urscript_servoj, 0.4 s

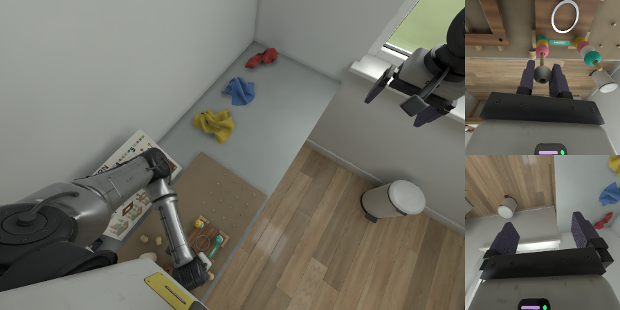R joints 97 23 -86 75 95 -98 53, 611 -109 1448, 0 0 -100, 0 100 0, 94. L joints 34 22 -124 123 16 -87 22, 60 72 997, 0 0 -100, 98 -17 0, 28. Torso joints 745. Base. Camera 207 32 1790, 31 21 -92, 56 -83 0
servoj([1.6996, 0.3941, -1.5015, 1.3165, 1.6564, -1.7150, 0.9326]) # right
rq_move(0) # right
servoj([0.5855, 0.3901, -2.1638, 2.1552, 0.2807, -1.5185, 0.3787]) # left
rq_move(179) # left
set_torso([0.745])
set_base([0.000, 0.000, 0.0000])

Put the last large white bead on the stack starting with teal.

servoj([0.5571, 0.3854, -2.1685, 2.0367, 0.2584, -1.4212, 0.3556]) # left
rq_move(200) # left
